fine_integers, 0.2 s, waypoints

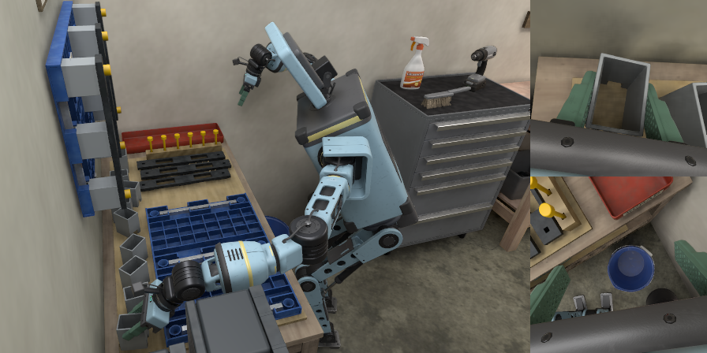R 457 -350 230, 37 3 -93, 9 -100 0, 110. L 589 740 81, 70 16 -70, 22 -98 0, 46. Base. Camera 251 1359 974, 4 -83 -56, -100 -8 5
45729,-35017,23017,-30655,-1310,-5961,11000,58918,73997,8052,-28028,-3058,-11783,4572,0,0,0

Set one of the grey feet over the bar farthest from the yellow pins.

45717,-35034,23018,-30652,-1310,-5968,11000,56721,73240,11295,-27837,-3562,-11726,3816,1,2,1
